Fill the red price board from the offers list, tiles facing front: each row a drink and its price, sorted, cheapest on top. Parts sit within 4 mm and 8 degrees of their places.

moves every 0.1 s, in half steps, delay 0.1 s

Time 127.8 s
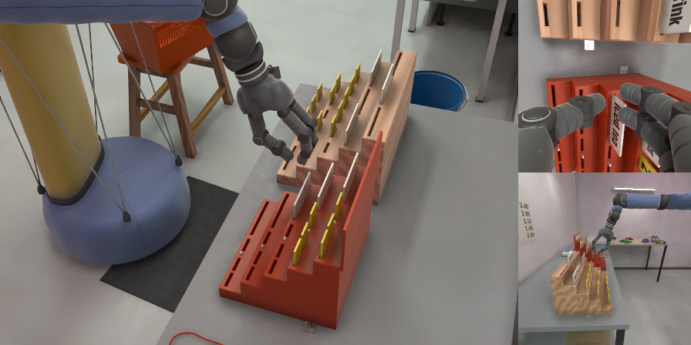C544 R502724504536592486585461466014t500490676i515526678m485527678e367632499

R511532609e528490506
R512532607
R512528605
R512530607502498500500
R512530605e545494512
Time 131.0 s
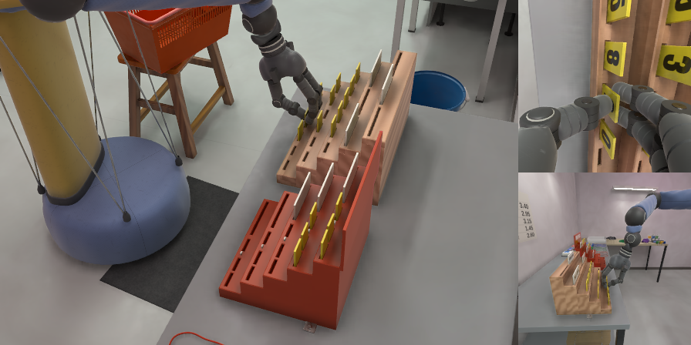C544 R510751565535593487587462468000t500498672i515517680m485518680e403636510

R502502498
R502494498
R502476498e490478497
R498458498
R492446495
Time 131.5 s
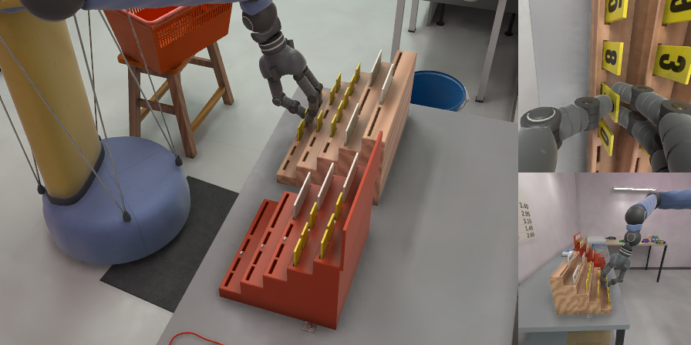C544 R510747565535593487587462468000t500498673i515517680m485518680e402633509

R485446485
R477454464
R473464440e430488474
R475474414e416490471
R478478396
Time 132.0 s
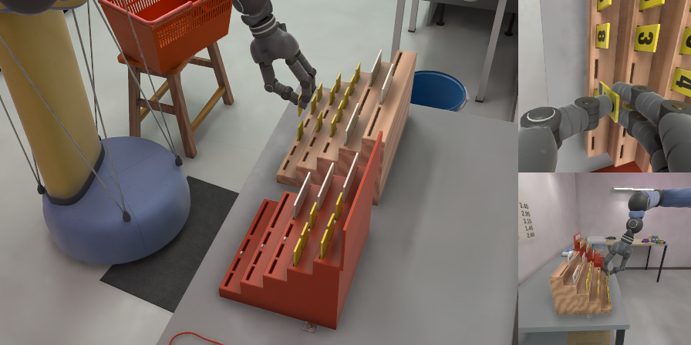C544 R504734556535593487587462468000t500498673i515517680m485518680e388629504

R481482386
R485482384
R487482383e421506482
R487482385e425504484
R487482385498502500500e435504489
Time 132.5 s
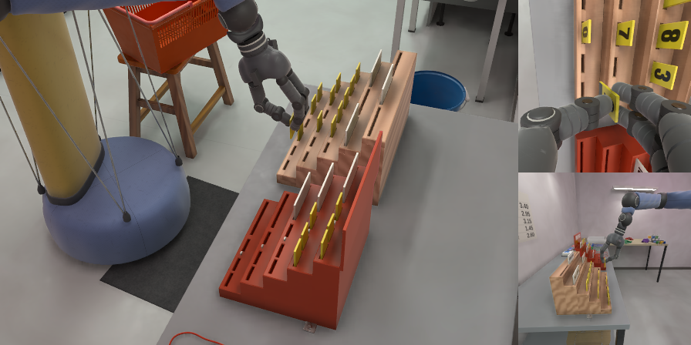C544 R500728527535593488587463468000t500498673i515517680m485518680e370632499

R487482385e435510489
R487482385e443510491
R487480383e446506492
R487484385498500500500e452508494
R487482383e456500496
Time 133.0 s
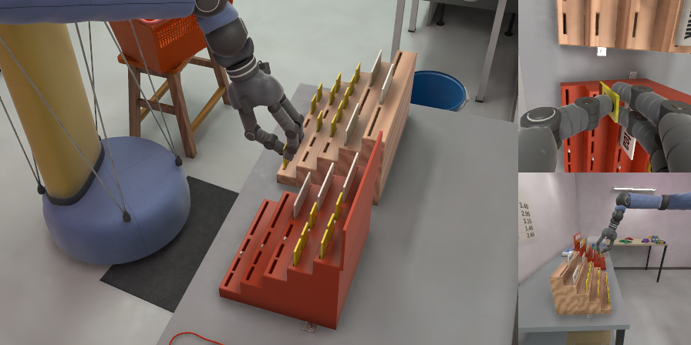C544 R496722497535593487587462468000t500498673i515517680m485518680e359633498

R487482385
R489482387
R496490399
R503504414
R511520443
